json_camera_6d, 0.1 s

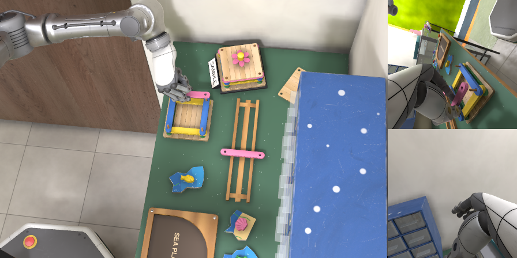R 8 310 906, 62 -23 75, 74 48 -47, 104, tips 9 -10 133, 25 112 135, 7 113 135, -11 113 131. L -18 -97 1461, 62 40 67, 13 -90 41, 3, tips 17 -38 134, 17 -66 135, 7 -49 68, -11 -47 60. Base. Camera 1348, -7 -42 -90
{"right": {"position": [0.008, 0.310, 0.906], "rotation": [0.252, -0.846, -0.470, 0.743, 0.480, -0.467], "gripper": 0.104, "thumb": [0.009, -0.010, 0.133], "index": [0.025, 0.112, 0.135], "middle": [0.007, 0.113, 0.135], "ring": [-0.011, 0.113, 0.131]}, "left": {"position": [-0.018, -0.097, 1.461], "rotation": [-0.769, 0.165, 0.617, 0.135, -0.902, 0.410], "gripper": 0.003, "thumb": [0.017, -0.038, 0.134], "index": [0.017, -0.066, 0.135], "middle": [0.007, -0.049, 0.068], "ring": [-0.011, -0.047, 0.060]}, "base": [0.000, 0.000, 0.000]}

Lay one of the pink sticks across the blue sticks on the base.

{"right": {"position": [0.008, 0.310, 0.906], "rotation": [0.252, -0.846, -0.470, 0.743, 0.480, -0.466], "gripper": 0.104, "thumb": [0.009, -0.010, 0.133], "index": [0.025, 0.112, 0.135], "middle": [0.007, 0.113, 0.135], "ring": [-0.011, 0.113, 0.131]}, "left": {"position": [-0.017, -0.096, 1.464], "rotation": [-0.767, 0.153, 0.623, 0.163, -0.893, 0.420], "gripper": 0.000, "thumb": [0.016, -0.046, 0.131], "index": [0.018, -0.058, 0.133], "middle": [0.007, -0.049, 0.068], "ring": [-0.011, -0.047, 0.060]}, "base": [0.000, 0.000, -0.001]}
